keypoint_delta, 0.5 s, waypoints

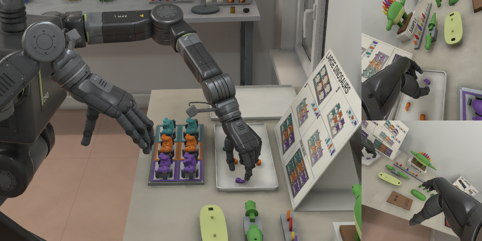R -137 493 890, 0 100 0, 99 0 -12, 96, tips 15 -12 123, 21 106 124, 4 106 125, -13 107 122, -28 104 102. L 122 787 1231, 0 100 0, -57 0 82, 28, tips 15 -17 124, 15 -76 125, 6 -43 74, -10 -40 66, -22 -39 59. Base. Camera 827, -2 46 89, 100 4 0

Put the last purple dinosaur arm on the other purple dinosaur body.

R500500501499499499499499499 L502517502501500489498500512t500492500i500506500m500500500r500500500l500500500 B500500500
